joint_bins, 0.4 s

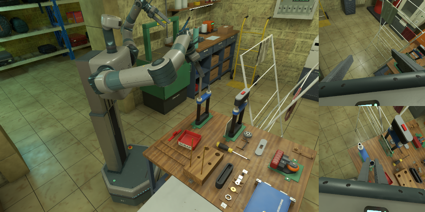R joints 108 21 -83 106 -94 85 61, 615 18 1221, 40 19 -89, 43 -90 0, 15. L joints 70 117 -7 126 -68 92 62, 301 529 1427, 74 14 -66, 46 -82 34, 128. Torso joints 754. Base. Camera 630 -1055 1709, -22 80 -56, 97 23 -7

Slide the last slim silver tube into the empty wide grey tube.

110 130 112 141 103 114 140 0 128 128 128 128 128 128 128 255 128 128 128 128
